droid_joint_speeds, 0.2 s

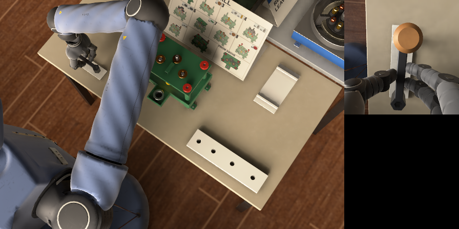R joints 101 -15 -122 101 -54 4 -156, 522 284 819, 0 0 -100, 100 1 0, 10, tips 0 -18 176, 15 15 177, -15 14 178. Torso joints 738. Base. Camera 196 -504 2509, 19 20 -96, 59 -81 -5

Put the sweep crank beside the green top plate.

[0.17, 0.18, 0.18, 0.22, -0.13, 0.07, 0.39, 1.00, 0.000, 0.000, 0.000, 0.000, 0.000, 0.000, 0.000, 0.000, 0.000, 0.000, 0.000, 0.000, 0.00]
